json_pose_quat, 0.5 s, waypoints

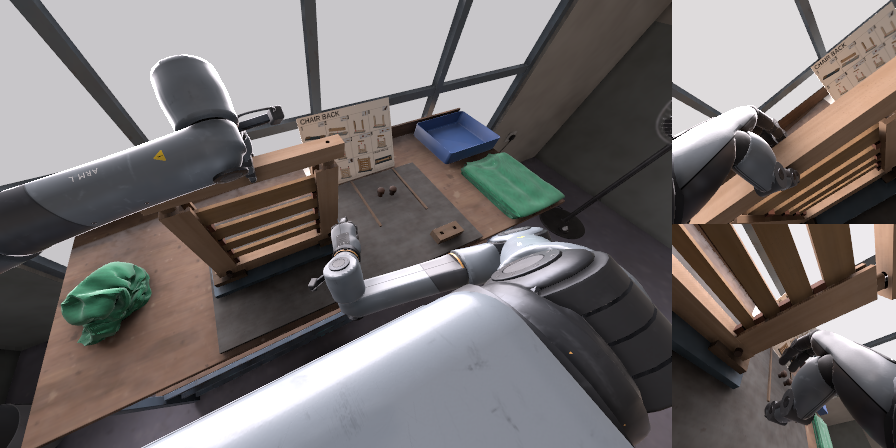R 411 -201 170, 22 -46 -86, 94 -14 32, 58, tips 17 10 124, 27 84 125, 6 84 125, -13 41 66. L 537 -10 416, 0 -2 -100, -100 1 0, 32, tips 17 -21 124, 26 -70 125, 6 -70 125, -15 -70 121. Base. Head -24 55. Camera 117 -29 744, 52 -23 -82, -41 -91 0
{"right": {"position": [0.411, -0.201, 0.170], "rotation": [0.256, 0.754, 0.603, -0.059], "gripper": 0.058, "thumb": [0.017, 0.010, 0.124], "index": [0.027, 0.084, 0.125], "middle": [0.006, 0.084, 0.125], "ring": [-0.013, 0.041, 0.066]}, "left": {"position": [0.537, -0.010, 0.416], "rotation": [0.009, 0.702, -0.712, 0.006], "gripper": 0.032, "thumb": [0.017, -0.021, 0.124], "index": [0.026, -0.070, 0.125], "middle": [0.006, -0.070, 0.125], "ring": [-0.015, -0.070, 0.121]}, "base": [0.000, 0.000, 0.000], "head": [-0.418, 0.960]}

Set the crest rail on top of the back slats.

{"right": {"position": [0.411, -0.202, 0.171], "thumb": [0.016, 0.010, 0.124], "index": [0.026, 0.084, 0.125], "ring": [-0.013, 0.041, 0.067]}, "left": {"position": [0.537, -0.010, 0.398], "gripper": 0.017, "thumb": [0.020, -0.055, 0.112], "index": [0.024, -0.051, 0.119], "middle": [0.006, -0.060, 0.121], "ring": [-0.015, -0.064, 0.119]}}
